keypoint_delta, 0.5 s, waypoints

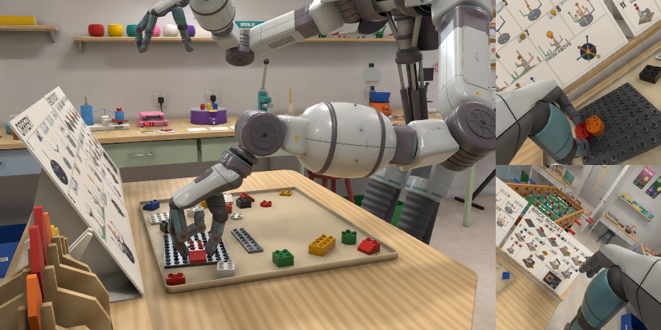R -247 -38 1478, 0 100 0, -90 0 -43, 119, tips 21 -14 152, 30 130 154, 6 130 155. L -100 353 851, -1 100 0, 97 1 24, 15, tips 22 -34 153, 24 -83 155, 9 -56 79. Camera 390, 0 22 98, 100 1 0

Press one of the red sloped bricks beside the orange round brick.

R500500500t500500500i500500500m500500500 L501485498507500502493500497t500505500i499496500m500500500
